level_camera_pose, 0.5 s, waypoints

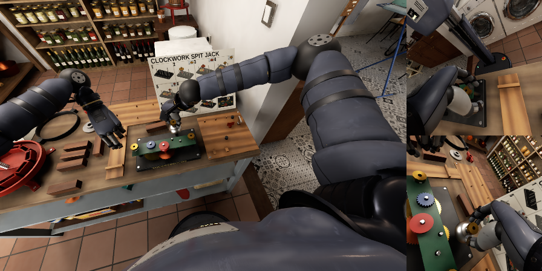R -127 463 396, 1 100 0, -80 1 60, 31, tips 15 24 125, 24 69 126, 6 70 125, -10 41 63, -22 40 56. L -336 451 292, 1 100 0, -62 1 79, 34, tips 15 -22 124, 23 -71 126, 6 -71 125, -10 -40 66, -22 -40 59. Base. Camera 1404, 0 82 58, 100 0 0
R468616349501600500420501560031t500500500i500500500m500500500r500500500l500500500 L416613323501600500438501579034t500500500i500500500m500500500r500500500l500500500 B500500500

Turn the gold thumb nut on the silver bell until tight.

R468615349500600500400500502031r500499503l501499503 L416613323501600500438501579035i500499500m499500499r500501499l501500500
